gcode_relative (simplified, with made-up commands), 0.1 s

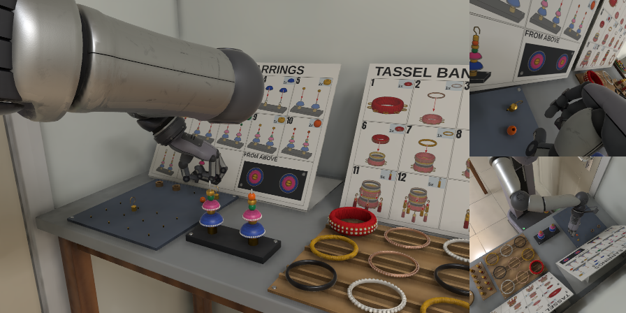R 556 -65 852, 12 5 -99, 36 -93 -1, 9, tips 15 24 90, 15 55 92, 5 36 62, -8 34 55. Base. Camera -114 -461 1143, 86 42 -29, 43 -90 -3

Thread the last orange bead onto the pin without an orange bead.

G91 G1 X1.0 Y1.1 Z-4.7 A0.1 B-0.2 C-0.5 S9.6
